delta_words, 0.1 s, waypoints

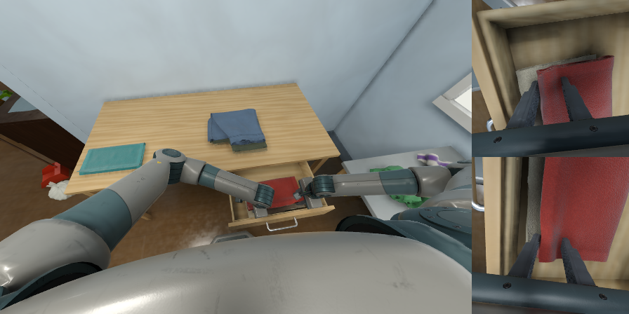R 317 800 255, -2 99 13, -16 -14 98, 40. L 89 800 218, -2 99 14, -16 -14 98, 40. Base. Head -9 57. Camera 1524, 0 84 54, 100 0 0

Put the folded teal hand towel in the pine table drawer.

R near 5 tipnear 4 L near 5 tipnear 4 tipright 1 B500500500 E501499
